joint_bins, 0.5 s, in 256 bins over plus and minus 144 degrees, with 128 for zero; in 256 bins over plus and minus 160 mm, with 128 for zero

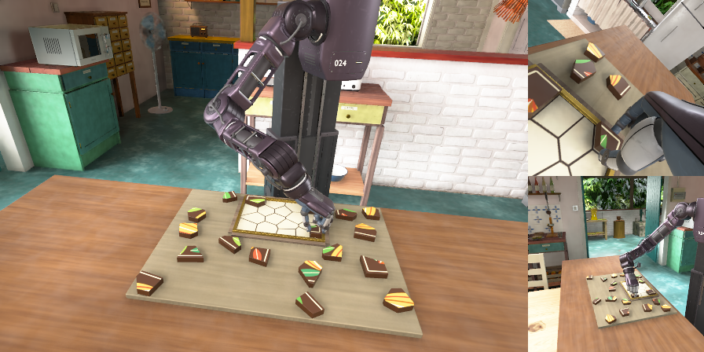R joints 6 43 -15 96 72 -67 -54, 415 -229 36, 0 1 -100, 46 89 1, 12, tips 13 23 104, 12 56 105, 6 37 53, -8 34 48, -18 34 44. Torso joints 805. Base. Camera 926 -572 497, -81 33 -48, 35 93 4

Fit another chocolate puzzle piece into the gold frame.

128 128 128 128 128 128 128 32 127 117 130 127 138 131 128 128 128 128 127 128 128 129 128 128 128 128 128
